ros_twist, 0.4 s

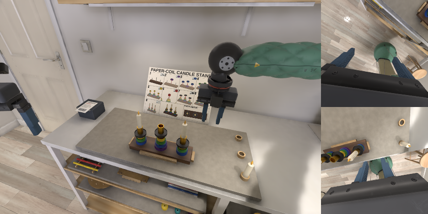R 560 -196 259, 0 0 -100, -35 -94 0, 36. L 446 362 327, 0 0 -100, 0 -100 0, 110. Camera 148 -2 585, 83 -3 -55, -4 -100 0

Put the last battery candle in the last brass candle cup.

right_twist: {linear: {x: -0.096, y: -0.184, z: -0.113}, angular: {x: 0.00, y: 0.00, z: 0.00}}
right_gripper: {position: 0.036}
left_twist: {linear: {x: 0.001, y: 0.001, z: -0.001}, angular: {x: 0.00, y: 0.00, z: 0.00}}
left_gripper: {position: 0.110}
